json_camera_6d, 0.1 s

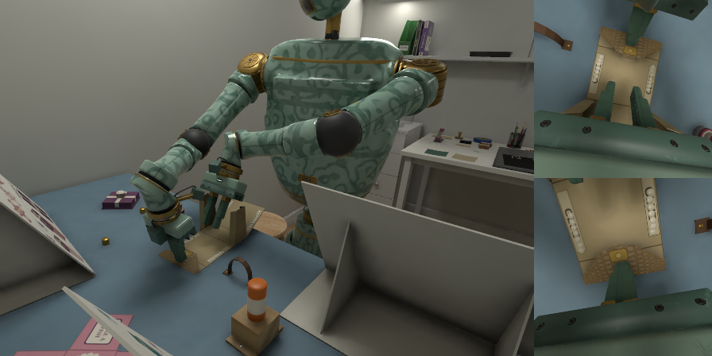R -204 183 739, 11 85 52, 84 21 -51, 0. L -142 112 803, -32 95 -8, -83 -23 51, 24. Base. Camera 454, 4 -94 -34
{"right": {"position": [-0.204, 0.183, 0.739], "rotation": [0.538, -0.492, 0.684, 0.836, 0.208, -0.508], "gripper": 0.000}, "left": {"position": [-0.142, 0.112, 0.803], "rotation": [-0.460, -0.228, -0.858, -0.830, -0.234, 0.507], "gripper": 0.024}, "base": [0.000, 0.000, 0.000]}

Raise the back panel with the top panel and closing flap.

{"right": {"position": [-0.204, 0.184, 0.739], "rotation": [0.538, -0.492, 0.684, 0.836, 0.208, -0.508], "gripper": 0.000}, "left": {"position": [-0.119, 0.109, 0.839], "rotation": [-0.443, -0.280, -0.852, -0.830, -0.232, 0.508], "gripper": 0.024}, "base": [0.000, 0.000, 0.000]}
